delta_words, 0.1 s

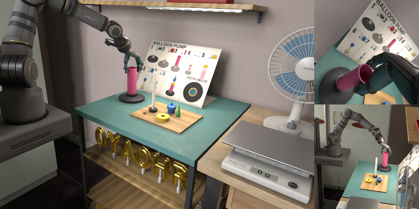R -107 270 1083, -2 100 -1, 78 2 62, 53, tips 12 6 105, 17 72 105, 3 71 105. Base. Camera 1300, 2 38 93, 100 -5 0

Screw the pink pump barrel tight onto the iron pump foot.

R right 1 up 4 away 1 tipaway 1 ccw 15 tipright 1 open 1t500500500i500500500m500500500 B500500500
